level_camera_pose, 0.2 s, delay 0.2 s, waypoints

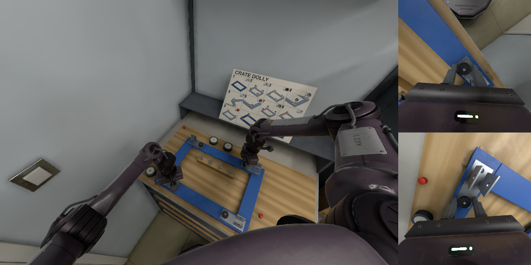R 262 732 433, 0 100 0, 5 0 -100, 37. L -134 733 315, 0 100 0, -96 0 -28, 37. Base. Camera 791, 0 74 67, 100 0 0
R566683358500600500505500400037 L467683329500600500404500472037 B500500500

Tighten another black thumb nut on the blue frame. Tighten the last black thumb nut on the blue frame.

R566683358500600500504500400000 L467683329500600500404500473000 B500500501
